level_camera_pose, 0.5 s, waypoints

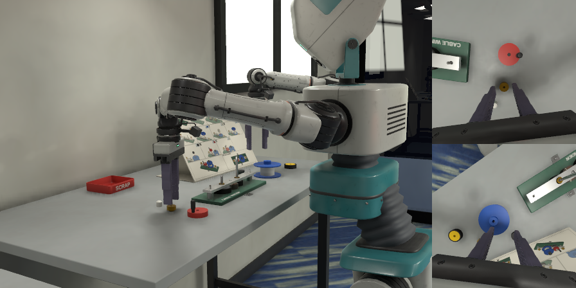R 148 281 1756, 0 100 0, -95 0 -33, 52. L -134 356 1316, 0 100 0, -25 0 -97, 44. Base. Camera 394, 0 15 99, 100 2 0
R537570689500600500405500467052 L466589579500600500475500403044 B500500500

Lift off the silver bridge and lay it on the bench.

R525564661500600500400500504052 L466589579500600500404500473044
